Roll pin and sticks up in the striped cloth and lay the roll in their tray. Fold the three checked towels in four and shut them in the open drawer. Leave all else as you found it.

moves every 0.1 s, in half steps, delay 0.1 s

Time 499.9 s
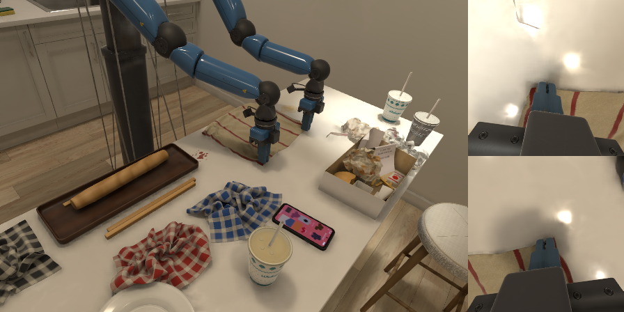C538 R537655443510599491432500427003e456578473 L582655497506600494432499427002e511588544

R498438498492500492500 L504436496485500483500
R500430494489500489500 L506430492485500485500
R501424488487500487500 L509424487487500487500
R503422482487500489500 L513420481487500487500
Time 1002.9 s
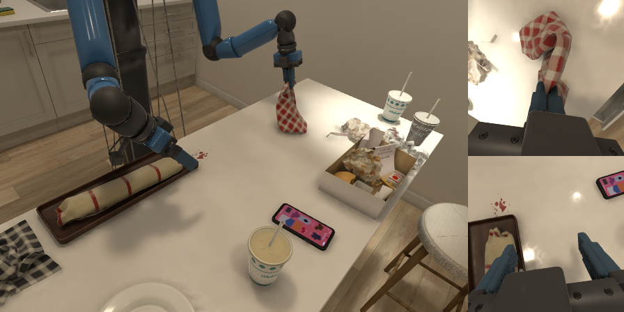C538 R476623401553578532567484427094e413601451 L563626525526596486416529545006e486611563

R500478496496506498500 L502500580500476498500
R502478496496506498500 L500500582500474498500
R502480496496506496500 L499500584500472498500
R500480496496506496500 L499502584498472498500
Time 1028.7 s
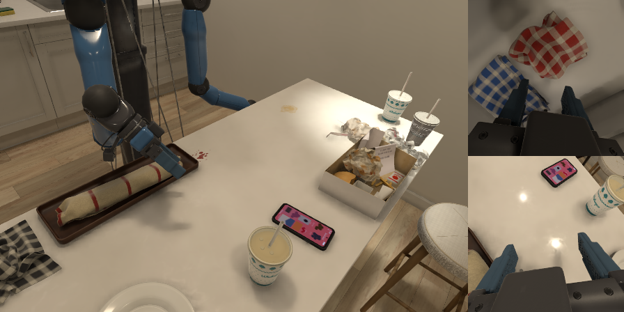C538 R475627393573567489526458413094e411646451 L537754595499600494400499499052e471658573

L494500500500536498500
L494500500500534498500
L494498498500534500500
L494498496500534500500
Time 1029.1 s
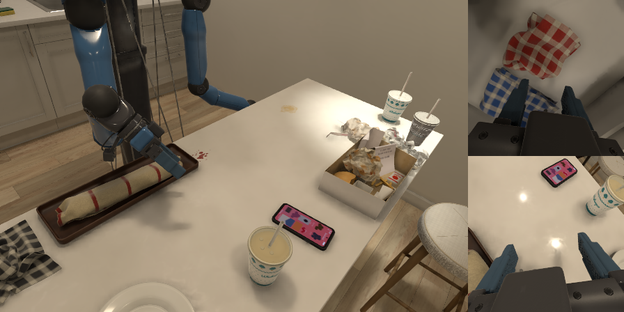C538 R475627393573567489526458413094e411646451 L535754594498600494404499529052e471658573

L494500496498534500500
L494500496498534500500
L494500496500536500500
L492500494500534500500
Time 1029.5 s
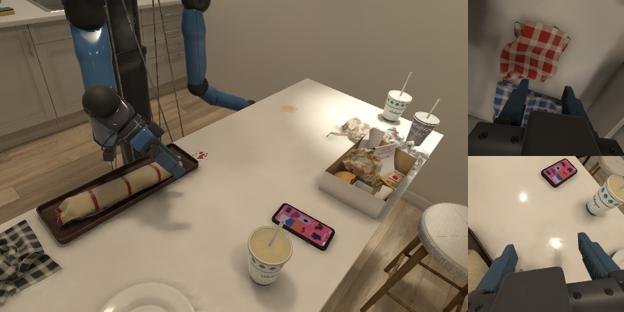C538 R475627393573567489526458413094e411646451 L534754594496600494416500554052e470658572

L494500494500526500500
L496500496500518498500
L498500498498510498500
L500498500498504500500
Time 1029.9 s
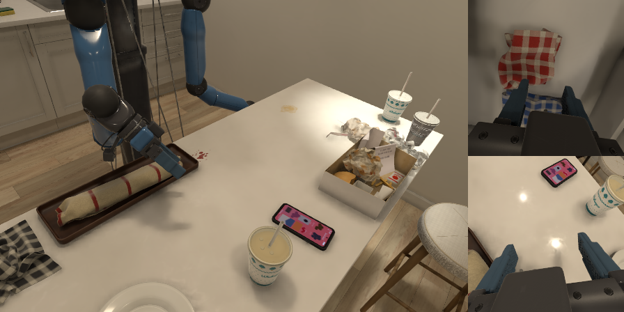C538 R475627393573567489526458413094e411646451 L533754593496600494425501566052e469658572

hold
L500500500
hold
hold
L494510494500500498490
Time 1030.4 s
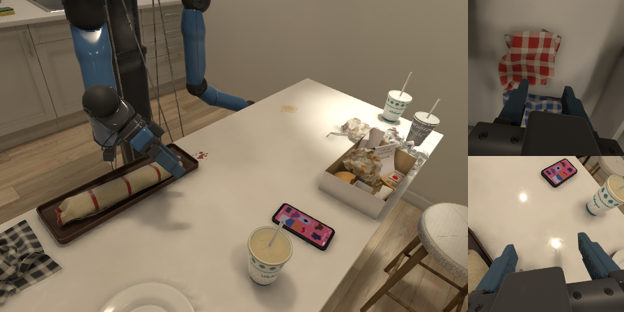C538 R475627393573567489526458413094e411646451 L533754593495600494425501566052e469658572

L487524489502502496500
L483538485502502492500
L483546483499502488500
L485548485499504488500
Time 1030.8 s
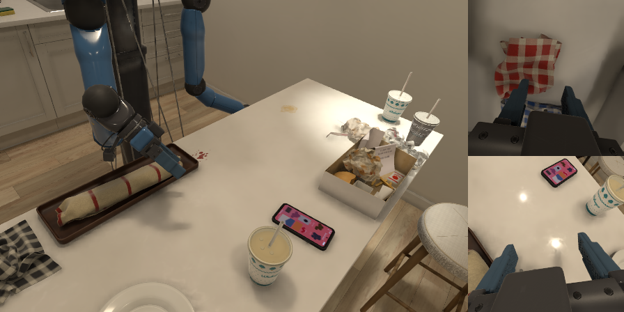C538 R475627393573567489526458413094e411646451 L530762590501600494426504567042e467658571

L494544492501502490500
L498542496
L500538498500502498500
L500530500
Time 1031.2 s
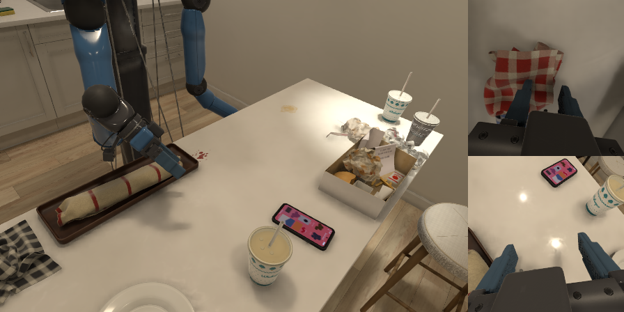C538 R475627393573567489526458413094e411646451 L529771588505600495428507569042e470658573

L500520502
L498510500
hold
hold
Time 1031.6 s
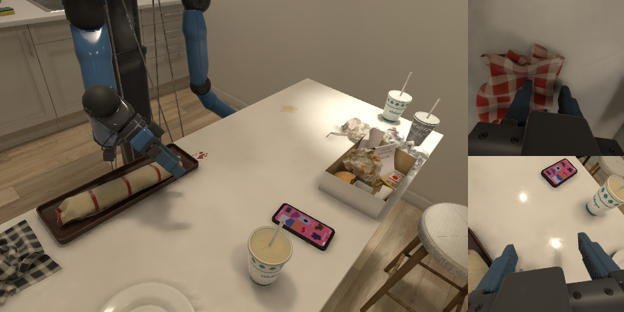C538 R475627393573567489526458413094e411646451 L529774588505600494428508569042e473658574

hold
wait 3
L500504500
L500508500
L500508500
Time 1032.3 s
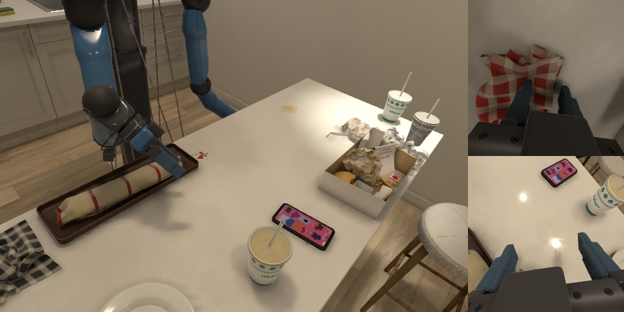C538 R475627393573567489526458413094e411646451 L529775588505600495428508569042e474658574

L500508500
L502508500
L500510500
L498498500
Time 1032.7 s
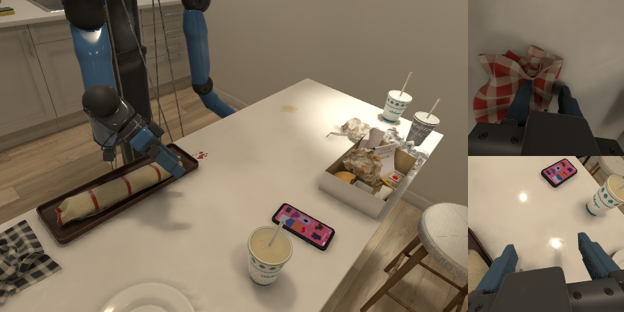C538 R475627393573567489526458413094e411646451 L529776588506600494428508569042e476657575

hold
hold
L502500500
hold
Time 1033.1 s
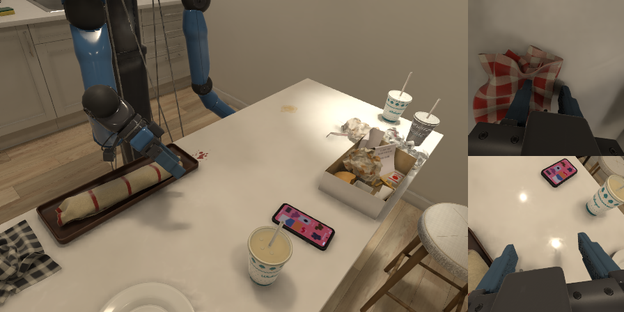C538 R475627393573567489526458413094e411646451 L528776588505600494428508569042e475658574

hold
hold
L504502500494500492500
L506504498487498487500
hold
